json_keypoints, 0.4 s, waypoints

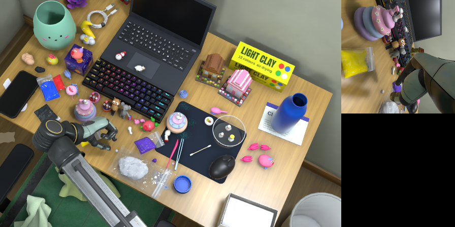R 659 -377 54, -64 0 -76, 0 -100 0, 8, tips 15 30 124, 15 63 126, 6 44 74, -10 40 66. Camera 362 15 1470, 12 -37 -92, -88 -47 8
{"arm": {"points": [736.2, -377.6, 145.9, 659.0, -363.3, 54.2, 659.0, -391.7, 54.1], "thumb": [15.5, 29.9, 124.4], "index": [15.1, 63.0, 125.7], "middle": [6.3, 43.8, 74.2], "ring": [-10.0, 39.8, 66.2]}}

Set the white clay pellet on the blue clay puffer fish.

{"arm": {"points": [718.4, -378.1, 105.2, 641.2, -363.6, 13.3, 641.3, -392.2, 13.2], "index": [15.2, 63.0, 125.3], "middle": [6.3, 43.7, 74.2], "ring": [-10.0, 39.8, 66.3]}}
